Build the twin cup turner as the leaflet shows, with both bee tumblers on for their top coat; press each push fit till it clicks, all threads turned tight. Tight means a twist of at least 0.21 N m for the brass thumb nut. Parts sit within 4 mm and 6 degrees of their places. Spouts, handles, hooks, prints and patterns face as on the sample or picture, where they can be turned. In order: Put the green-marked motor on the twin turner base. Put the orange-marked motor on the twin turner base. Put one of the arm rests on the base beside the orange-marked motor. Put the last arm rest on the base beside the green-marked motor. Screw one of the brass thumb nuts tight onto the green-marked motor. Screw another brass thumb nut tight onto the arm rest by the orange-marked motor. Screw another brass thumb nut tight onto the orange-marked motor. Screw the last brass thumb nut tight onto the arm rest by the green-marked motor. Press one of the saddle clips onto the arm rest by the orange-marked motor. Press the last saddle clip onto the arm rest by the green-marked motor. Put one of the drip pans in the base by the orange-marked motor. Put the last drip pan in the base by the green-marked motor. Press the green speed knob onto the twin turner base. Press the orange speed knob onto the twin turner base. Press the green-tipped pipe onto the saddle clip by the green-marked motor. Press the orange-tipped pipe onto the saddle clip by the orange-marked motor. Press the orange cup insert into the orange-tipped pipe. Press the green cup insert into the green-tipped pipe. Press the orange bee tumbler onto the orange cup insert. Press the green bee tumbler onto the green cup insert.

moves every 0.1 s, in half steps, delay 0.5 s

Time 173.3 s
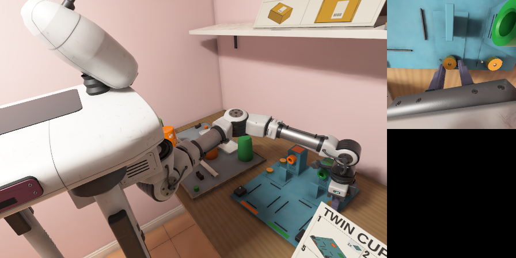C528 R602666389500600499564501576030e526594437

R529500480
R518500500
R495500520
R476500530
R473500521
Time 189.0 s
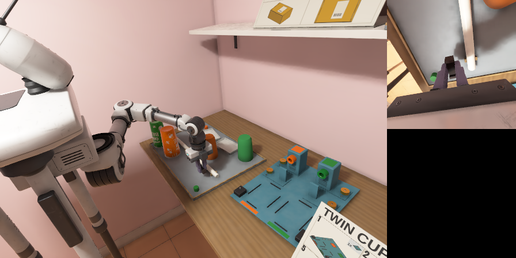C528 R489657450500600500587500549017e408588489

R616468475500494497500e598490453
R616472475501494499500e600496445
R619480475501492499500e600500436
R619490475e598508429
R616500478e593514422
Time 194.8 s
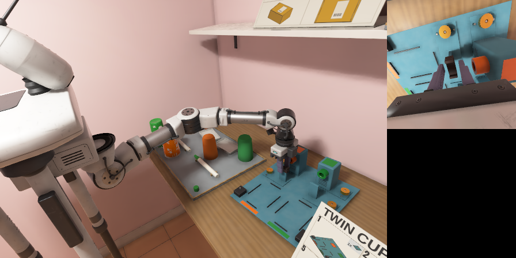C528 R571653430501600500582499558033e482593451

R465430552501492499500e461458538
R453442568503486497500e448456550
R443460585504476496500e431468562
R436476596505468494500e423478565
R434490602504462493500e416482564
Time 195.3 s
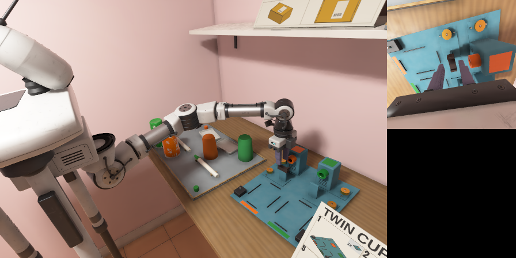C528 R569642433501600500582499558033e480589452

R434498602505460491500e413486559
R435502603504460490500e412492553
R435508603504460490500e413496546
R435512603504460490500e414496539
R436514601502460489500e416502535
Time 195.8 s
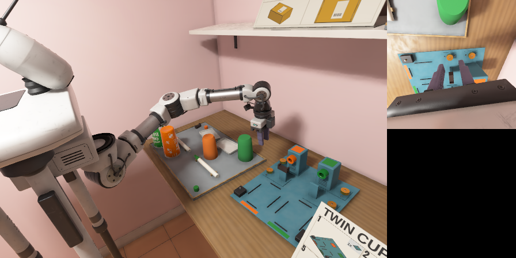C528 R555630454505600505568493573033e465579466

R436514601504460487500e420506530
R436516601502460486500e421508526
R436518601501462487500e423508520
R438520603501462487500e429514517
R439522601501460484500e431518514
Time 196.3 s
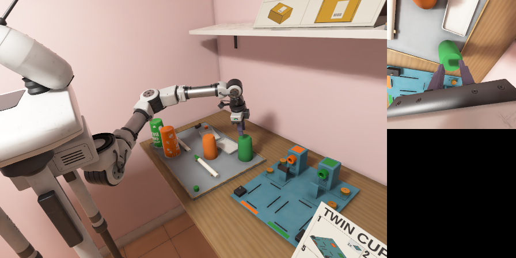C528 R537632482512599511535485592033e442577480

R438522603499460483500e436522512
R438522603499462483500e438522509
R439522601499462483500e444522506
R439524601499462483500e452528506
R439526601499462483500e456530504
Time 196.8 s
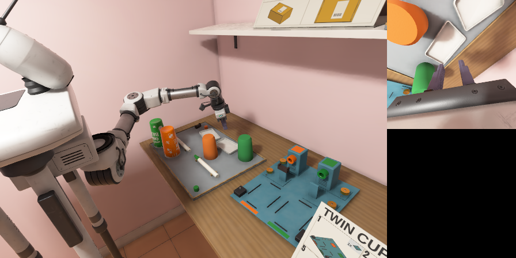C528 R521636509520596519497482598033e421580486

R439524601498462482500e460530502
R439524601496464480500e470530503
R441526603496466480500e475536501
R442528601498470485500e487536502
R446528591499480489500e499534504
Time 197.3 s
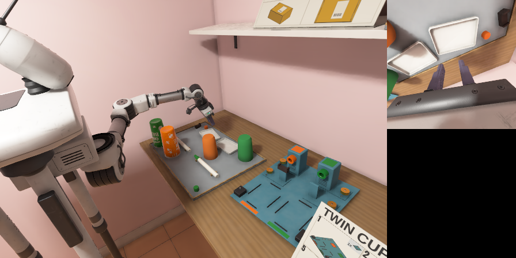C528 R504642537527593525460487591033e405586488

R455526578498488493500e507528501
R467522559500494497500
R480518538501496499500
R490510520
hold
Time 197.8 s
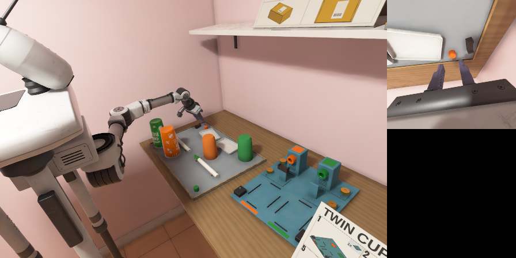C528 R488650564532589531433498574033e398595489

hold
hold
hold
R501518501500502500500
R504536501
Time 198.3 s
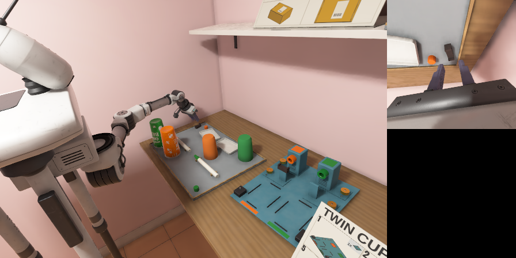C528 R481654576533588533430500571033e400601490

R506546503
R507542504
R504534504
R503524503
R501514501
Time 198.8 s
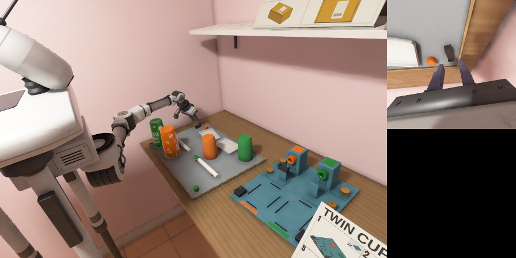C528 R482657576534588533430500572033e400601490

R500504500
hold
R500498500500500500467
hold
hold
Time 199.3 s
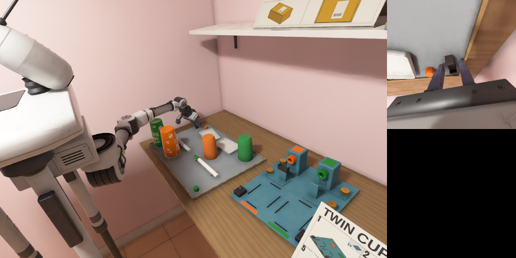C528 R483666576534588532430500572033e403607490

hold
hold
hold
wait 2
R501476499e496482499
R504452493e493466502
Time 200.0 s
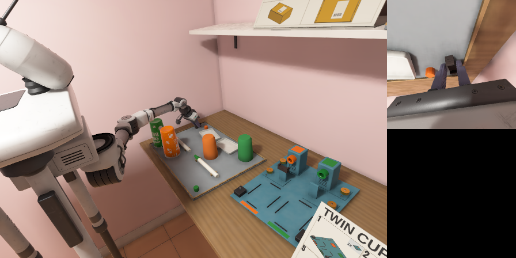C528 R483666576534588532430500572018e403608490

R513428479500502500500
R525420463499504501500
R539420441497508503500
R552430423497514506500e498454496
R561444410499522507500e505454497
R565456403498528509500e515464498
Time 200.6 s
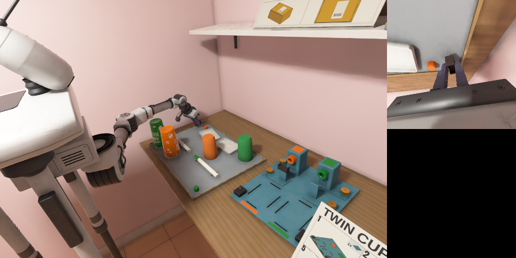C528 R484659575534588533430500572017e402604490

R565468400496530510500e525474499
R566472398495532509500e527478497
R566476396495534509500e532478497
R566480396496536507500e537486498
R566482396496536507500e538490496
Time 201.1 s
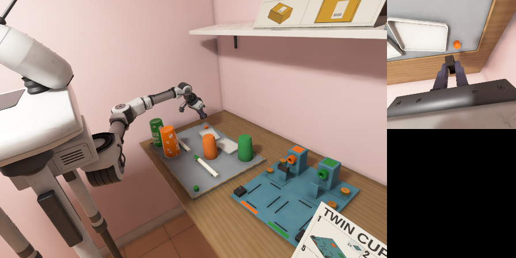C528 R496641556534590528440498580017e401592489

R565484394495534506500e545494497
R565484394496534504500e547492496
R565486394497534503500e551494494
R563488393497536503500e555496493
R565490391496536502500e559500491
